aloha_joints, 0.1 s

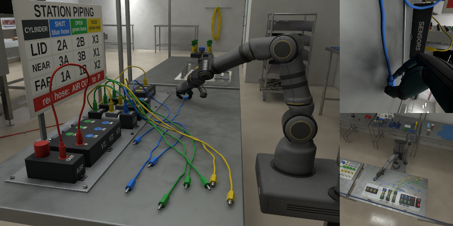R joints 4 8 -21 109 -46 18 -1, 489 -268 5, -3 -69 -72, 100 0 -4, 11, tips 13 23 104, 12 56 105, 6 37 62. Torso joints 350. Base. Camera 293 1011 357, 19 -93 -31, -98 -20 0
[0.077, 0.139, -0.368, 1.898, -0.805, 0.319, -0.026, 0.13, 0.013, 0.023, 0.104, 0.012, 0.056, 0.105, 0.006, 0.037, 0.062, 0.350, 0.000, 0.000, 0.000]

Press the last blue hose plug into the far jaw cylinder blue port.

[0.080, 0.145, -0.368, 1.897, -0.799, 0.320, -0.033, 0.05, 0.013, 0.028, 0.104, 0.014, 0.052, 0.105, 0.006, 0.037, 0.061, 0.350, 0.000, 0.000, 0.000]
